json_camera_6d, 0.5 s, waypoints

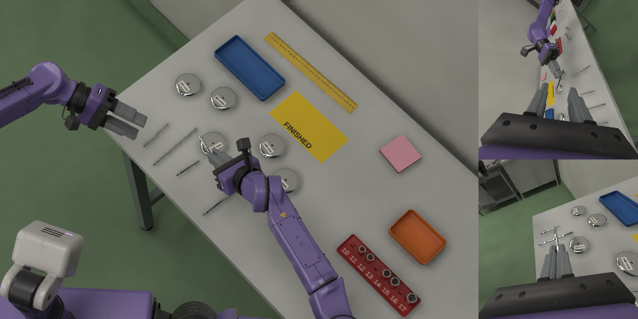R -56 -5 1821, -54 -37 75, 81 -47 35, 4. L -227 -73 1748, 86 43 26, -48 53 70, 40. Camera 2643, 4 -41 -91
{"right": {"position": [-0.056, -0.005, 1.821], "rotation": [-0.224, -0.799, -0.558, 0.808, -0.472, 0.351], "gripper": 0.004}, "left": {"position": [-0.227, -0.073, 1.748], "rotation": [-0.169, 0.732, -0.660, -0.478, 0.525, 0.704], "gripper": 0.040}}

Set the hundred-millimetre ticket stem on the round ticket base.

{"right": {"position": [-0.063, -0.002, 1.804], "rotation": [-0.359, -0.603, -0.712, 0.493, -0.771, 0.403], "gripper": 0.000}, "left": {"position": [-0.180, -0.053, 1.768], "rotation": [-0.279, 0.845, -0.456, -0.454, 0.303, 0.838], "gripper": 0.033}}
